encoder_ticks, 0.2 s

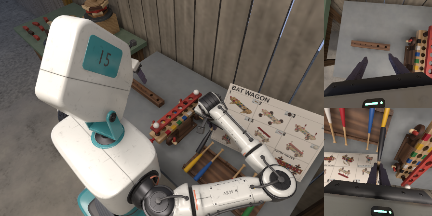R joints 95 40 -83 117 79 -88 72, 471 -123 189, 33 7 -94, -8 100 5, 9. L joints 120 73 -100 125 90 -93 -115, 424 332 241, 33 8 -94, 25 -97 0, 80. Torso joints 327. Base. Camera -34 -402 987, 41 50 -76, 71 -70 -9
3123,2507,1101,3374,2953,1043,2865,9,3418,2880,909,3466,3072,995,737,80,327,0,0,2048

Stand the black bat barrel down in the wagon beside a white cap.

3158,2466,1103,3404,2883,1057,2920,0,3418,2881,909,3467,3072,997,737,80,327,0,0,2048
